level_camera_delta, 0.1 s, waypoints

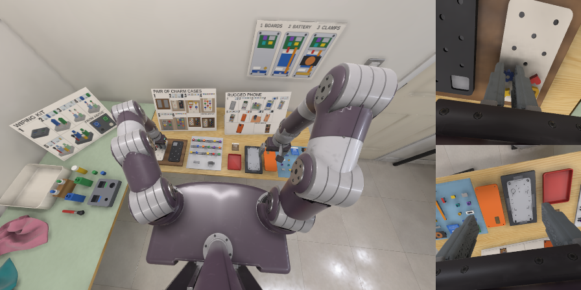R 265 659 312, 0 100 0, -100 0 6, 94. L -372 864 463, 0 100 -1, -100 0 7, 15. Base. Camera 1709, 0 88 48, 100 0 0

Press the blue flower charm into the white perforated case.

R500500500500500500500 L499507500500501500485 B500501500
